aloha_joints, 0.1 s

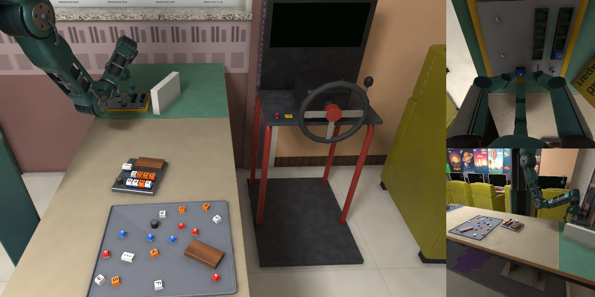R joints -34 20 101 41 -107 118, 377 284 851, 0 0 -100, 40 -92 0, 17, tips 0 -17 152, 15 9 152, -14 8 152. Torso joints 650. Base. Camera -61 -949 1495, 50 64 -58, 79 -62 1
[-0.593, 0.354, 1.761, 0.722, -1.875, 2.067, 0.12, 0.000, -0.017, 0.152, 0.015, 0.009, 0.152, -0.014, 0.008, 0.152, 0.650, 0.000, 0.000, 0.000]

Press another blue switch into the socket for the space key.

[-0.595, 0.360, 1.751, 0.721, -1.872, 2.065, 0.08, 0.000, -0.013, 0.152, 0.011, 0.007, 0.152, -0.010, 0.006, 0.152, 0.650, 0.000, 0.000, 0.000]
